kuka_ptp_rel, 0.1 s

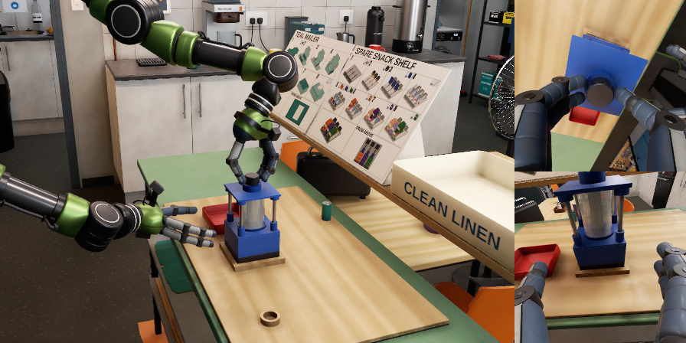R joints 4 -28 87 105 -46 -22, 426 -161 115, 96 0 -27, 0 -100 0, 126, tips 0 -75 146, 12 74 147, -12 74 147. L joints -34 52 28 29 -107 49, 550 -160 213, 0 0 -100, -98 -22 0, 34, tips 0 26 145, 12 -25 146, -12 -26 146. Torso joints 845. Base. Camera 166 -1206 644, 33 87 -35, 94 -35 1

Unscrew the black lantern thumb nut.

L: PTP_REL {A1 0.01, A2 0.11, A3 -0.24, A4 -0.02, A5 0.10, A6 -0.07}
L: GRIP(35.6)
L: SET_index({index_x 0.0, index_y -1.0, index_z 0.2})
